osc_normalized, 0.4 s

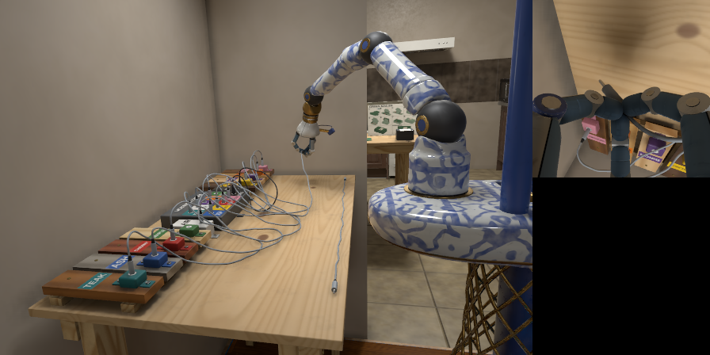R 471 -511 131, 22 -30 -93, 46 87 -18, 2, tips 0 -7 130, 9 4 133, -9 4 133. Base. Camera 248 988 395, 25 -94 -23, -97 -24 -6

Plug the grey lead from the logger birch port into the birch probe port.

[0.247, 0.103, 0.192, 0.273, -0.284, -0.460, 1.00, 0.000, 0.000, 0.000, 0.000, 0.000, 0.000, 0.000, 0.000, 0.000, 0.000, 0.000, 0.000]
